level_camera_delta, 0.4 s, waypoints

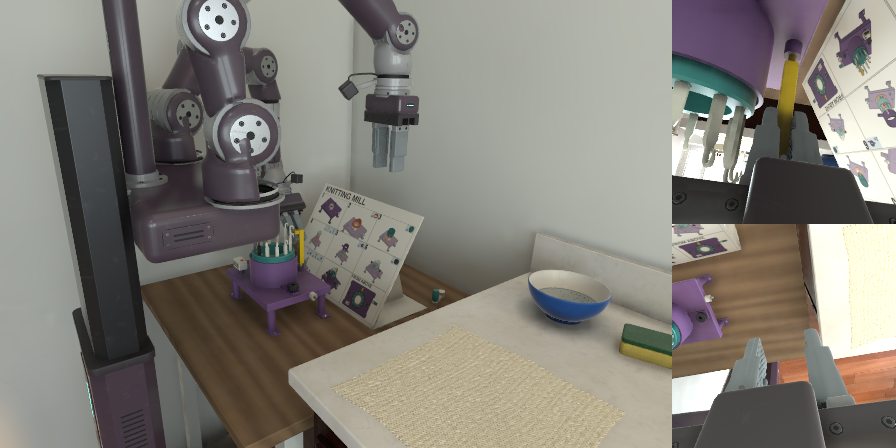R 99 162 840, -1 100 0, 57 0 -82, 36. L -96 422 1139, 40 72 -57, 81 0 58, 13. Base. Camera 599, 0 32 95, 100 -1 0

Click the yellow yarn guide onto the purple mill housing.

R500500500 L501513498500500500487 B500500500
